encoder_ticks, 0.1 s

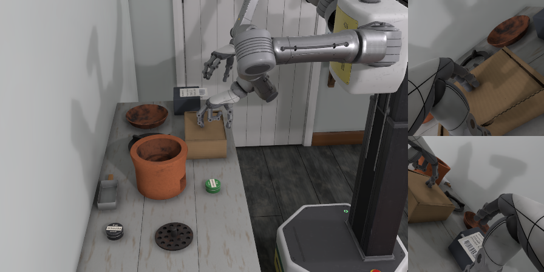R joints 99 83 -145 118 -73 -29 165, 530 -282 137, 34 24 -91, 75 52 42, 93, tips 10 -4 134, 26 105 136, 7 106 135, -11 43 71. L joints 92 34 -118 125 27 -77 135, 556 2 84, 11 0 -99, -99 -1 -11, 79, tips 11 -3 134, 26 -99 136, 7 -98 135, -11 -44 71. Torso joints 728. Base. Camera 656 1444 912, -3 -85 -52, -100 5 -2
3180,2987,394,3390,1213,1716,3927,93,10,-4,134,26,105,136,7,106,135,-11,43,71,3096,2429,703,3468,2358,1175,3585,79,11,-3,134,26,-99,136,7,-98,135,-11,-44,71,728,0,0,2048

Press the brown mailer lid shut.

3156,2984,394,3400,1244,1664,3883,89,10,0,134,26,102,136,7,101,136,-11,44,71,3106,2443,714,3480,2380,1188,3571,71,11,-8,134,26,-95,136,7,-92,135,-11,-44,72,728,0,0,2048
